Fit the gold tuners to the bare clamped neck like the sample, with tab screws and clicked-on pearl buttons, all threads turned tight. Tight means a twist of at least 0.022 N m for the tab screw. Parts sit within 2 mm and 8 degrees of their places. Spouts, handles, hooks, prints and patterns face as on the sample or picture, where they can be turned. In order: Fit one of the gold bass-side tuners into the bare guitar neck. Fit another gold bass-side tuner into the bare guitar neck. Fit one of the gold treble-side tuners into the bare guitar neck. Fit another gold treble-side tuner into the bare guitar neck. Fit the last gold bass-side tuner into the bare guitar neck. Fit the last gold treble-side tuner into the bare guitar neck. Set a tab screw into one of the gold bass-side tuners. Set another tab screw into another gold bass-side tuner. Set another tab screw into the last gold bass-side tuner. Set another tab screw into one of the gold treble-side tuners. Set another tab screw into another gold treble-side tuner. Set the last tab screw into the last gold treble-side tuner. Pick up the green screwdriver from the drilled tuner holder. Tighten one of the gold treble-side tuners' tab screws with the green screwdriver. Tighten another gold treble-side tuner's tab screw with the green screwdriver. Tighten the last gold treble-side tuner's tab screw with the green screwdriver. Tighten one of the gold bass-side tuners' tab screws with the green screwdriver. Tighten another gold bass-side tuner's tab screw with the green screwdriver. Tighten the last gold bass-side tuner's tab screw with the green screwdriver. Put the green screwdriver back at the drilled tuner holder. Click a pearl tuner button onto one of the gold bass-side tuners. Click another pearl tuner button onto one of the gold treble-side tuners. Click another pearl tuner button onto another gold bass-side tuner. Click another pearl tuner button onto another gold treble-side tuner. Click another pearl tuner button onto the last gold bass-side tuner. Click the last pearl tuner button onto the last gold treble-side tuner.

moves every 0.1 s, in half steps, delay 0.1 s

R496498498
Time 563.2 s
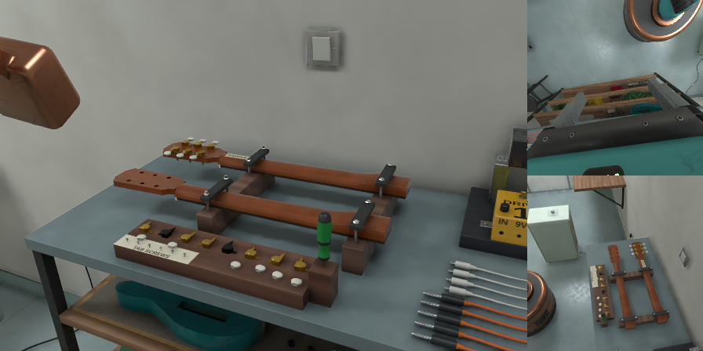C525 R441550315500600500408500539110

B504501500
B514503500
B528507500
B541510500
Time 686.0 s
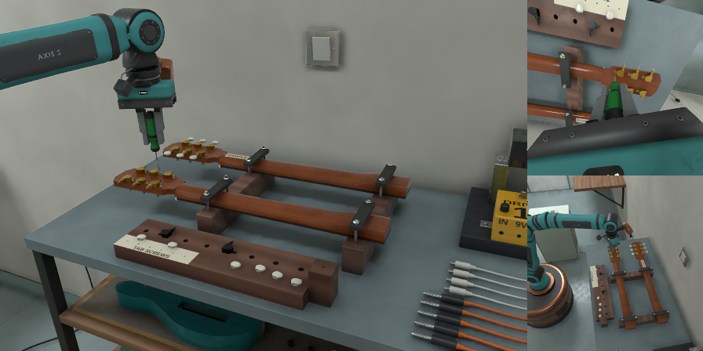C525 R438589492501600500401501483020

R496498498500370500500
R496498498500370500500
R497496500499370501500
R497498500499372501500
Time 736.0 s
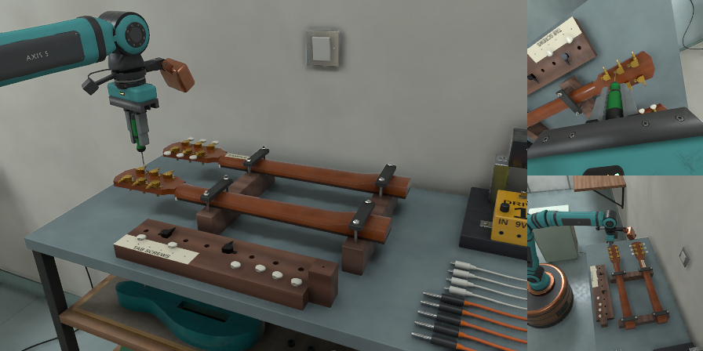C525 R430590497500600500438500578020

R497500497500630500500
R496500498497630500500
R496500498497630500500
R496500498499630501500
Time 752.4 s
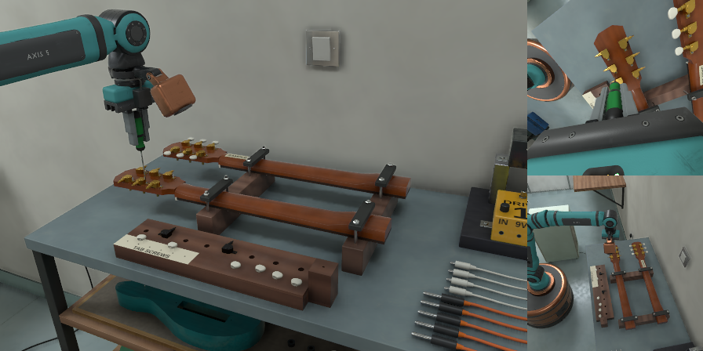C525 R429590496499600499547501588020

R497498500501372499500
R497498500500372500500
R499496499500370500500
R497496500500370500500
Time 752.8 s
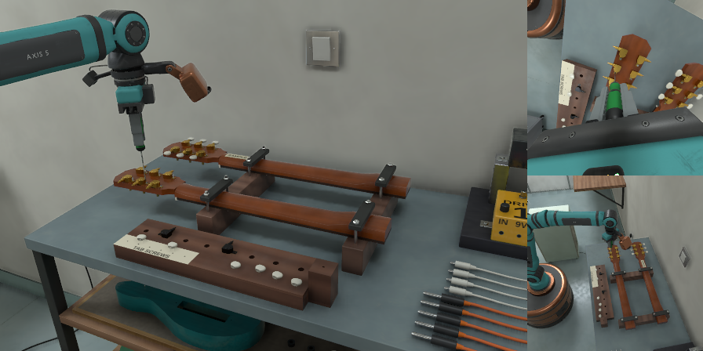C525 R429590497500600499467501594020

R497496500501370499500
R496498498501372499500
R497498497501372501500
R497498497501372501500
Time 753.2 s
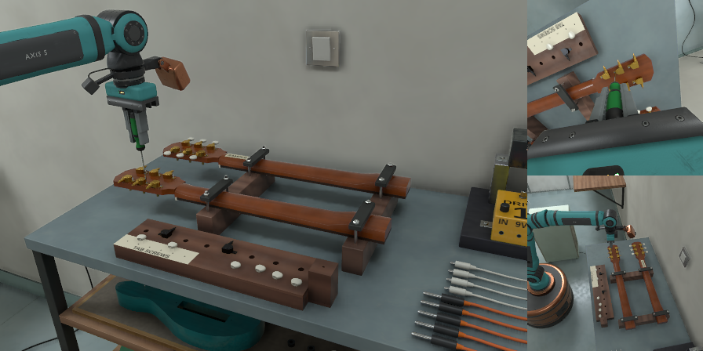C525 R429590497501600500408501539020

R497496500500370500500
R497496500500370500500
R497496500500370500500
R497498500499372501500
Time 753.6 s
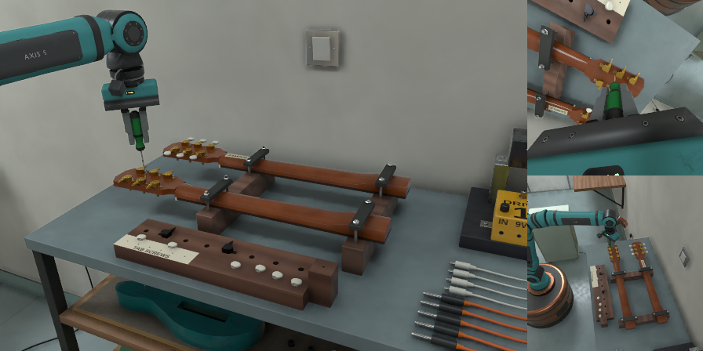C525 R429590497501600501409501458020

R496498498500372500500
R496496498500372500500
R497496497500370500500
R499496499499370501500
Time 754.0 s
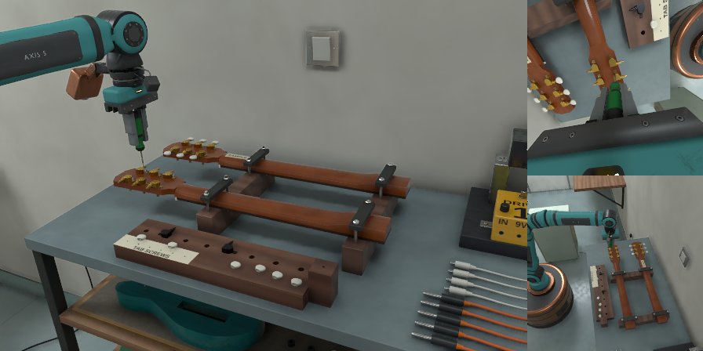C525 R429590497500600501470501405020

R499498499497374500500
R497498500499386499500
R496498498500404500500
R496496498500440500500
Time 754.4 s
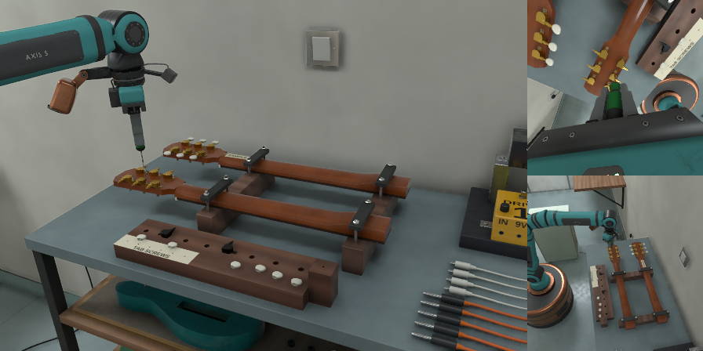C525 R429590497500600501542501409020

hold
hold
hold
R500498497500500500500
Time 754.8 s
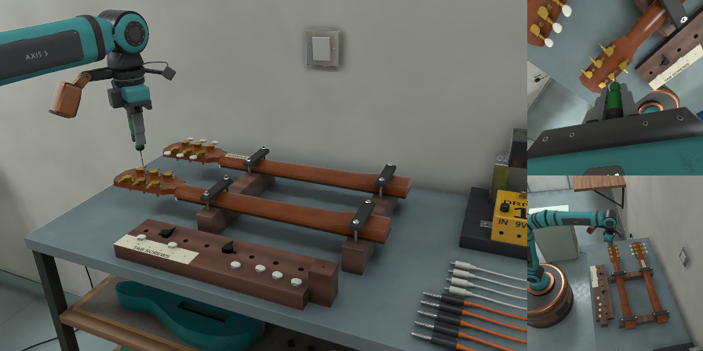C525 R429590497499600500553501415020

R503500494
R503504494
R500508497
hold
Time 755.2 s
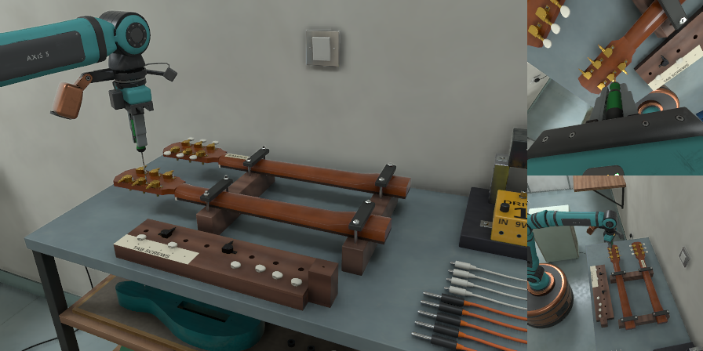C525 R430591496499600500553501415020

hold
hold
R497500500500530500500
R496500501500564500500
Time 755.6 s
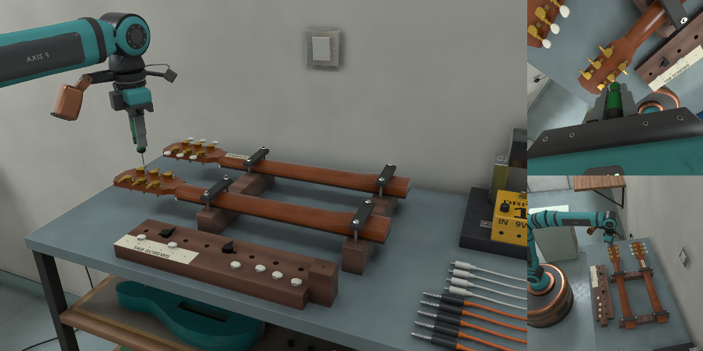C525 R429591496499600500549501413020

R496500501500598500500
R497500500500618500500
R497500500500628500500
R499500499503630500500
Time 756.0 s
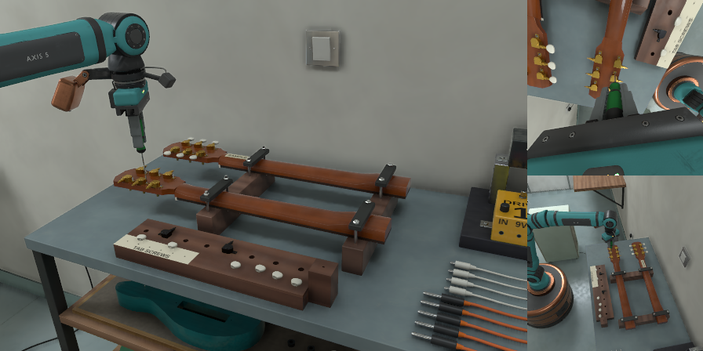C525 R429591497500600500481500402020

R499500499501630499500
R499502499501630499500
R497502500500630500500
R499502499501630499500
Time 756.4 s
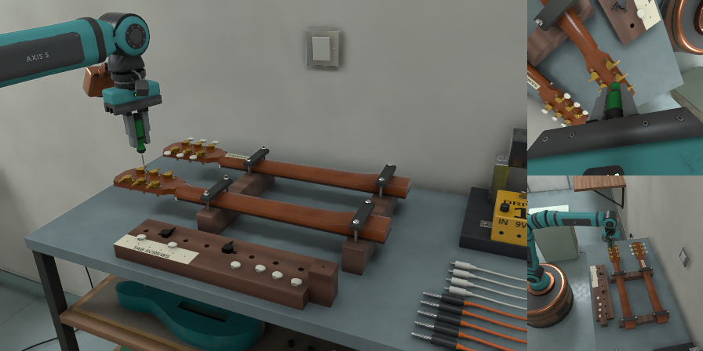C525 R429591497500600500415500448020

R499502499501630499500
R499502499501630499500
R499502499500630500500
R499500499499630499500
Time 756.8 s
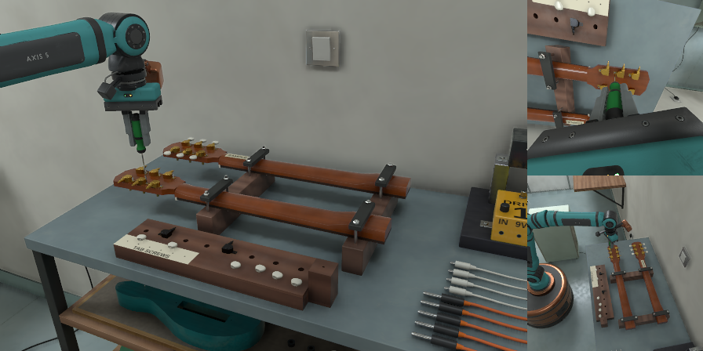C525 R430591497500600500404500528020

R497500497499630499500
R497500497499630499500
R497502497499630499500
R497502497499630499500
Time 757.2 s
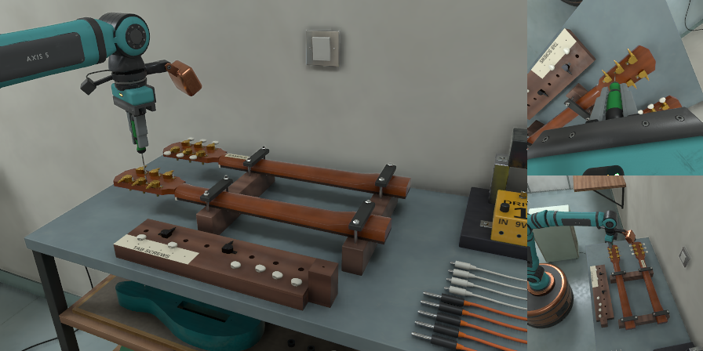C525 R430591496500600500456500590020

R496502498497630500500
R496502498499630501500
R496502498499630501500
R497502497499630501500
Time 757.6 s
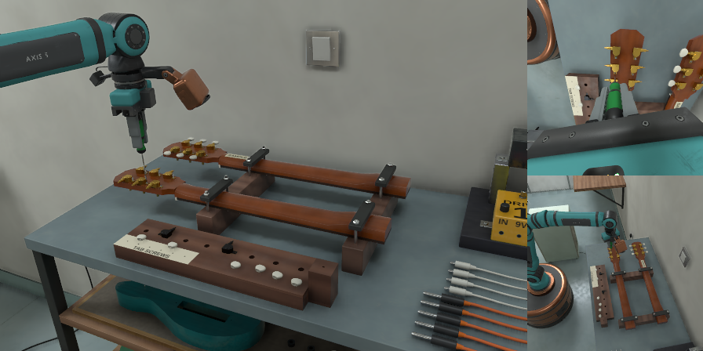C525 R430591496500600500537500593020

R496502498499630501500
R496500498499630501500
R496500498499630501500
R496500498500626503500
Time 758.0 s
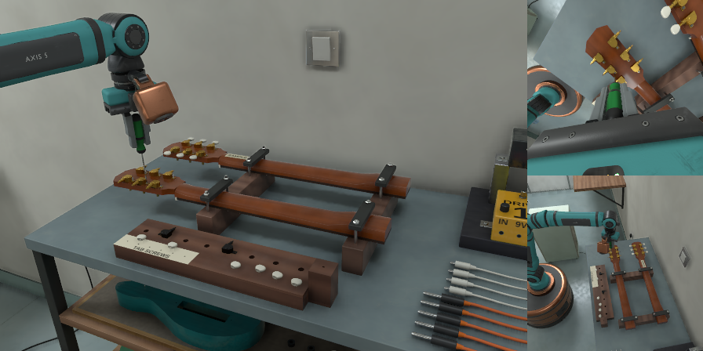C525 R429591496501600500594499535020

R497502500500614503500
R497500500500596503500
R497494500500562503500
R496488498501522501500
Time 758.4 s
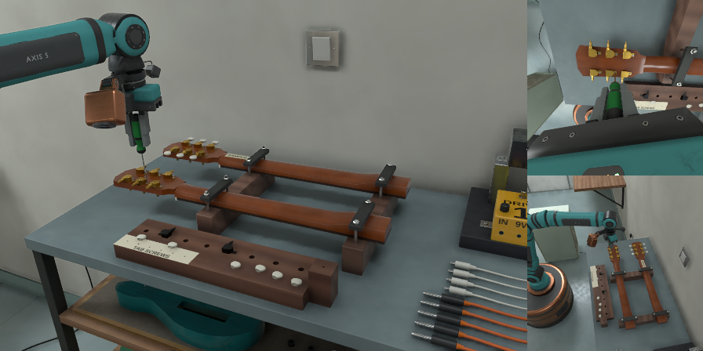C525 R429591496500600500597500474020

R496488498500476500500
R497490497500436500500
R499496499500404500500
R499498499500384500500
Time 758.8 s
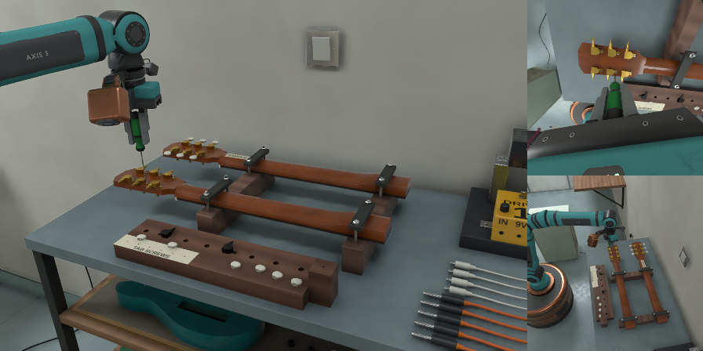C525 R429590496499600500600501506020

R497498500501376499500
R497496500501372499500
R497496500501372499500
R499496499501370499500
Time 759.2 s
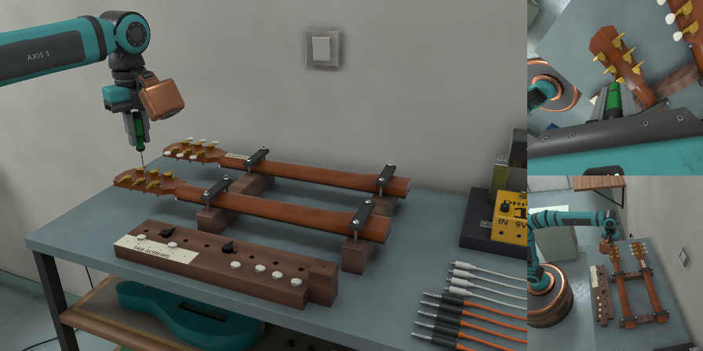C525 R429590496499600499564501576020

R497498500501370499500
R497498500501370499500
R497498500501372499500
R497496500500372500500
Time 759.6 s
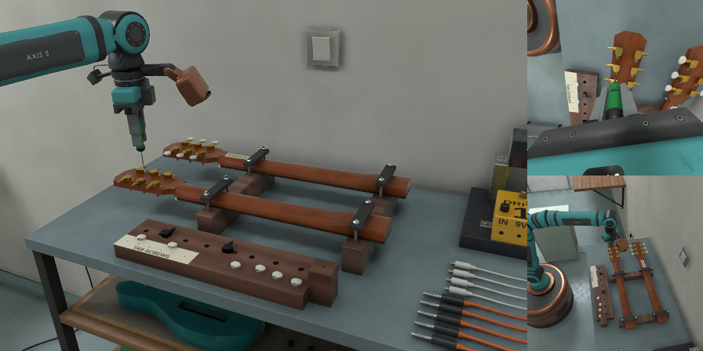C525 R429590497500600500487501599020

R499496499500372500500
R497496500500370500500
R497498500500370500500
R496498498500372500500
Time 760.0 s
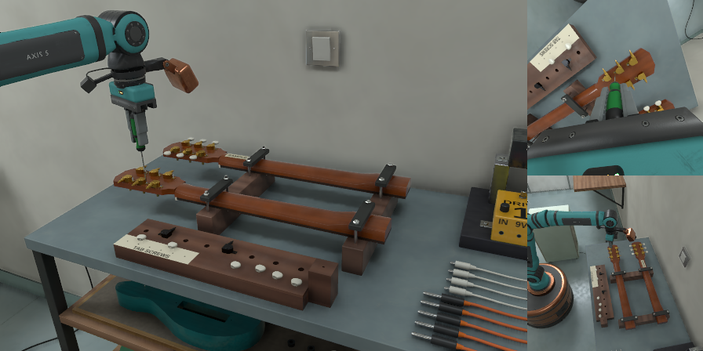C525 R429590497501600499418501557020

R497498497501372501500
R497496497501372501500
R499496499501370501500
R497496500500370500500
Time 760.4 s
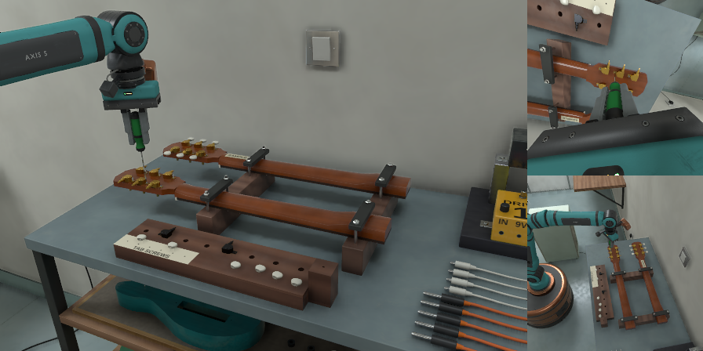C525 R429590497501600500403501478020

R497498500500370500500
R496498498500372500500
R496498498500372500500
R496496498500372500500
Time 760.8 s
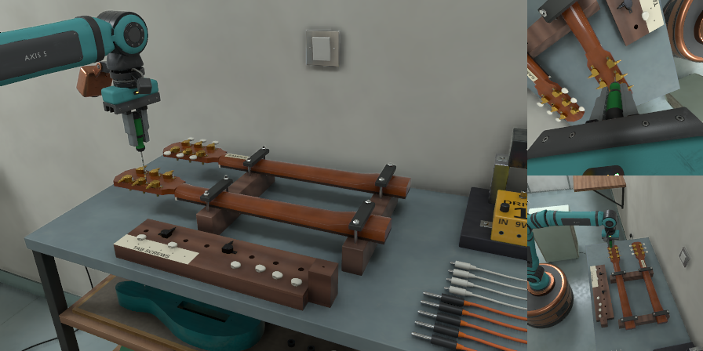C525 R429590497500600501451501413020

R497496500500370500500
R499496499497372500500
R499498499499386499500
R497498497499406499500
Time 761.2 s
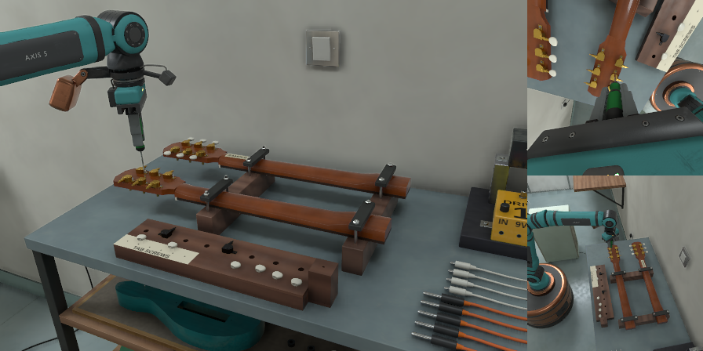C525 R429590497500600501529501404020

R496496498500440500500
hold
hold
R499498499
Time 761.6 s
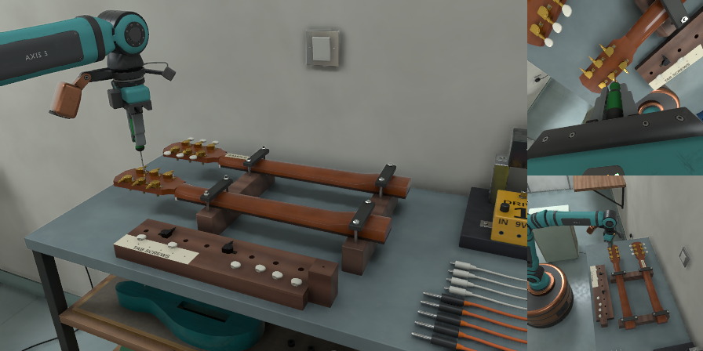C525 R429590497499600501553501415020

hold
hold
R500498497
R502500496
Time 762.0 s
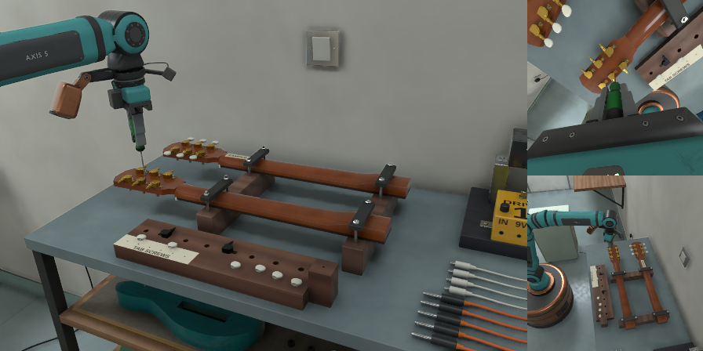C525 R429590497499600501553501415020

R502504496
R499508496
hold
hold
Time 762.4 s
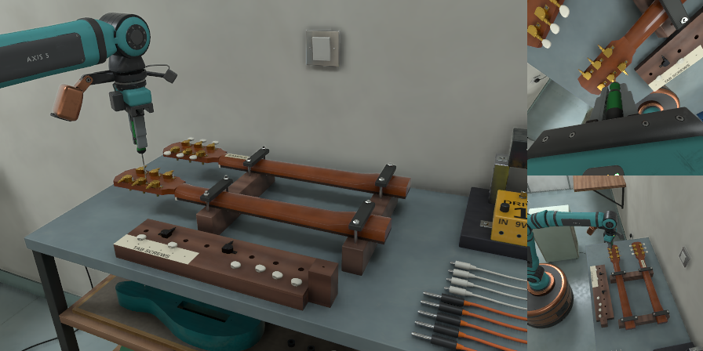C525 R429591496500600501553501415020

hold
R497502500499530501500
R496502501499564501500
R496502501500598500500
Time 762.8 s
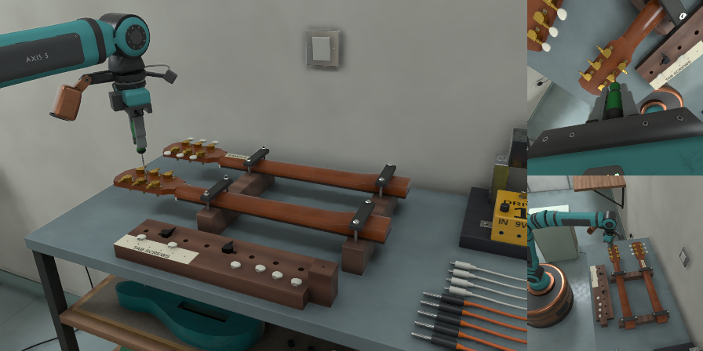C525 R429591496500600500537500407020

R497502500500618500500
R497502500500628500500
R497502500501630501500
R497502500500630500500
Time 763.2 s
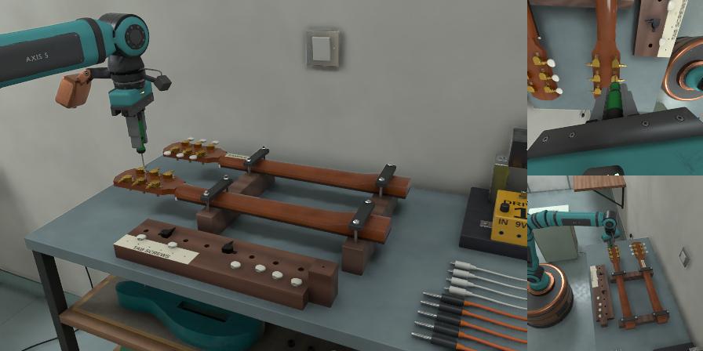C525 R429591497500600500462500408020

R499502499501630499500
R499502499500630500500
R499502499501630499500
R499502499500630500500
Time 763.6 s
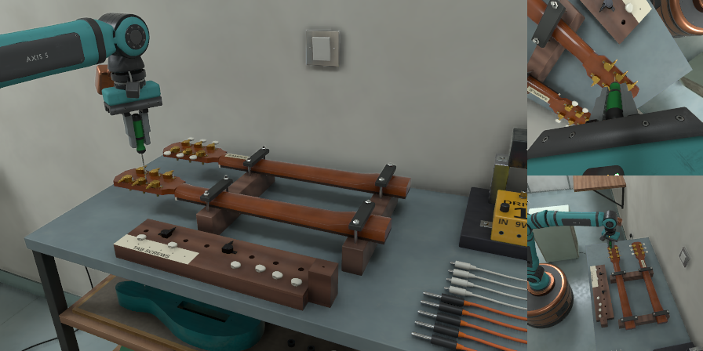C525 R429591497500600500406500466020

R499504499500630500500
R499504499500630500500
R497506497499630499500
R497508497499630499500
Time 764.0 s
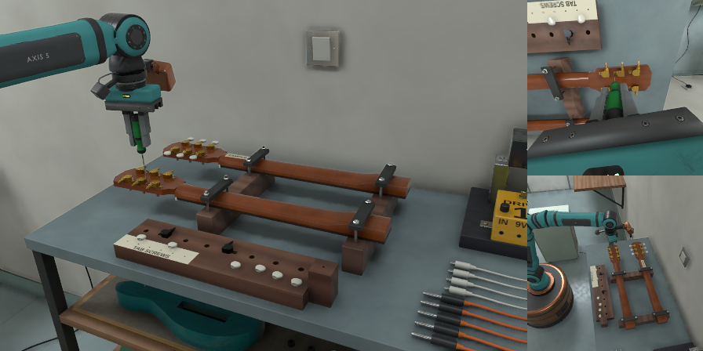C525 R430591497500600501411500546020

R497510497499630499500
R499510499499632501500
R499512499499632501500
R497514500497630503500
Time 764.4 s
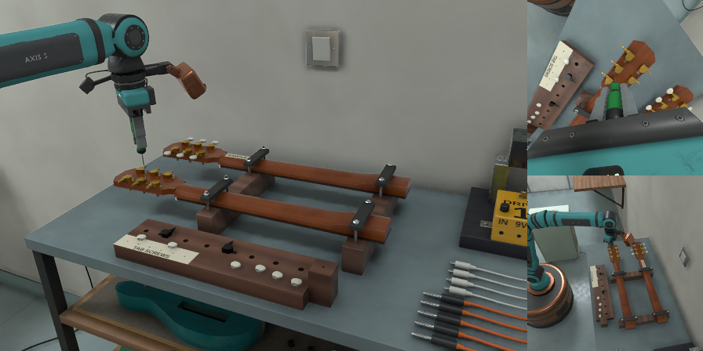C525 R430591496500600501475499597020

R496514498497630500500
R496514498497630503500
R496514498497630503500
R497514500498630504500
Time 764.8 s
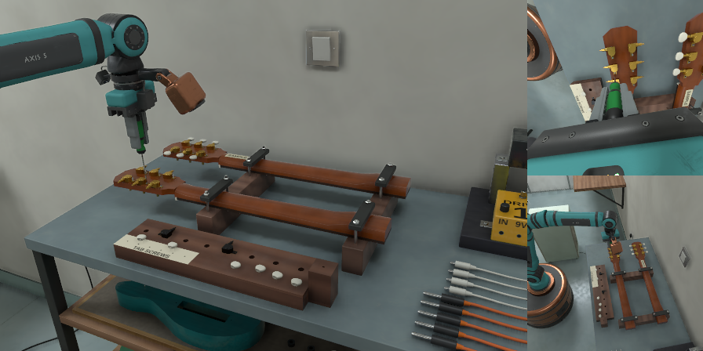C525 R429591496501600501554499584020

R497514500497632503500
R497514500500632503500
R497514500500630503500
R497514500500618503500
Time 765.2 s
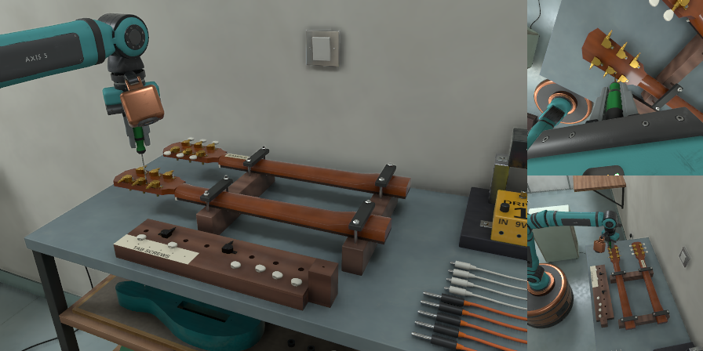C525 R429591496501600500599499517020

R497514500500598503500
R497514500500562503500
R497514500500530503500
hold
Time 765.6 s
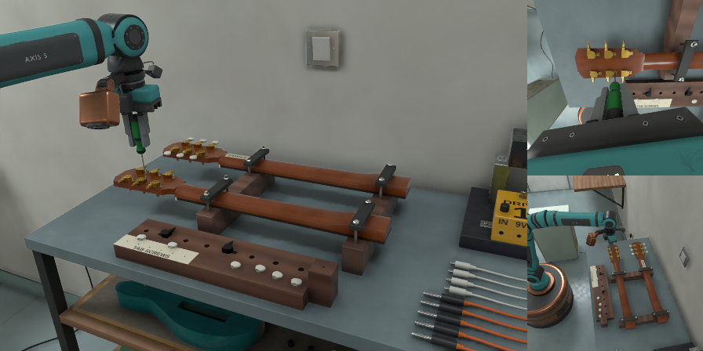C525 R429591496501600500596500473020

hold
hold
R497492500
R497476500500494503500
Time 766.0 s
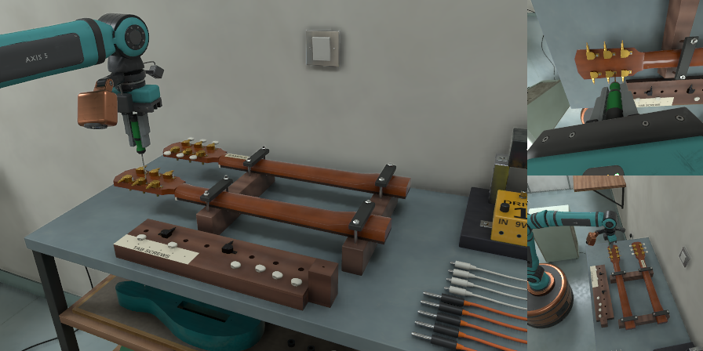C525 R429591496500600500596500472020

R496472498501456501500
R493478498500410500500
R493490498500380500500
R493496501499372499500
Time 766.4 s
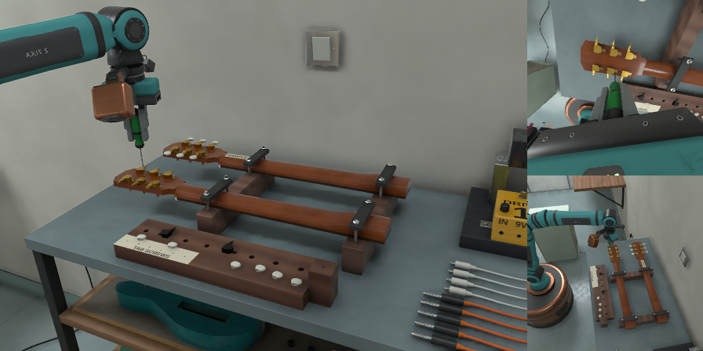C525 R429588496499600500598501518020

R493498501501372499500
R493496501501372499500
R493496501501372499500
R494498500501370499500
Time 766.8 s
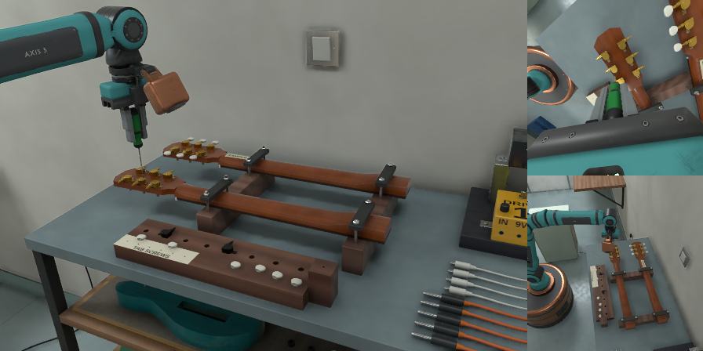C525 R428588497500600499554501584020

R494498500500370500500
R494496500500372500500
R493496501500372500500
R493498501503372500500
